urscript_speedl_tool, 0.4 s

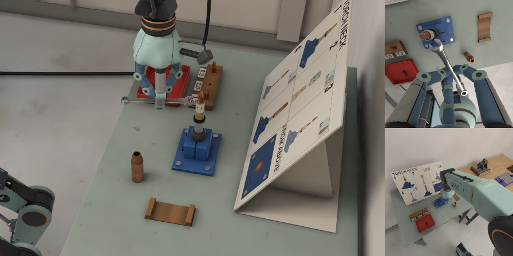R -37 752 890, 0 100 -5, -80 -3 -60, 3, tips 0 -6 146, 15 9 147, -6 2 145. Camera 907, 2 68 73, 100 -4 0

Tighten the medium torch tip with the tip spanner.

speedl(in_tool([-0.001, -0.008, -0.002, 0.00, 0.01, 0.00]), a=5)
rq_move(213)
set_thumb([0.000, 0.000, 0.000])
set_index([0.000, 0.000, 0.000])
set_middle([0.000, 0.000, 0.000])
